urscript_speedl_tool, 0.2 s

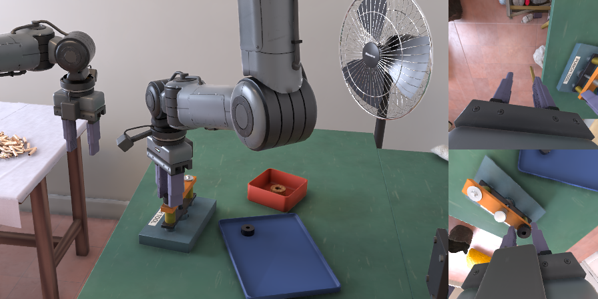R -93 600 1064, 1 100 0, 57 0 -82, 34. L -288 548 1177, 0 100 0, 96 0 -29, 42. Base. Camera 702, 1 42 91, 100 -3 0

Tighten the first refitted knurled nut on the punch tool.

speedl(in_tool([0.000, 0.004, 0.000, 0.04, 0.03, -2.13]), a=5) # right
rq_move(163) # right
speedl(in_tool([0.000, 0.000, 0.000, 0.00, 0.00, 0.00]), a=5) # left
rq_move(140) # left
set_base([0.000, 0.000, 0.00])
